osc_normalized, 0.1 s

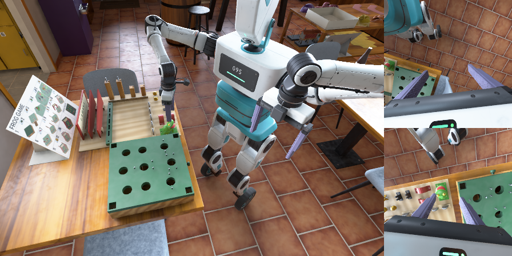R 348 -217 178, 0 1 -100, 73 68 0, 76. L 319 303 419, 0 0 -100, 0 100 0, 128. Base. Camera 807 465 939, -46 -51 -73, -76 65 2

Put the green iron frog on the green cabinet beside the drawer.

[-0.010, -0.046, -0.052, 0.002, 0.001, 0.111, -0.18, 0.000, 0.000, 0.000, 0.000, 0.000, 0.000, -1.00, 0.000, 0.000, 0.000]
